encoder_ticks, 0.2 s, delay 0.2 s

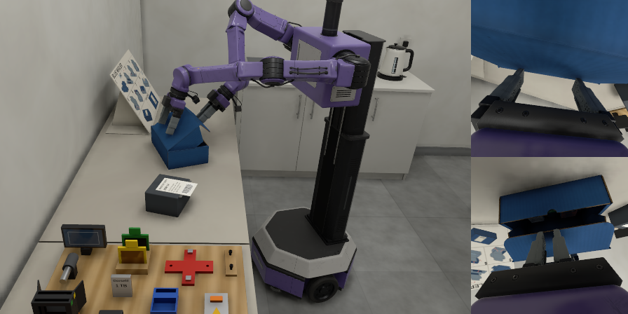R joints 119 9 43 110 -119 -58 134, 557 -22 135, 73 9 -68, -13 99 0, 18. L joints 91 -11 60 30 -60 -73 71, 704 0 120, 37 5 -93, -13 99 0, 94. Torso joints 750. Base. Camera 920 1481 793, -29 -83 -47, -95 30 6
3405,2156,2538,3298,695,1388,3576,18,3088,1926,2733,2392,1366,1219,2860,94,750,0,0,2048

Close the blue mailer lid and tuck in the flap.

3334,2137,2522,3257,572,1329,3680,18,3082,1925,2729,2392,1363,1226,2861,94,750,0,0,2048
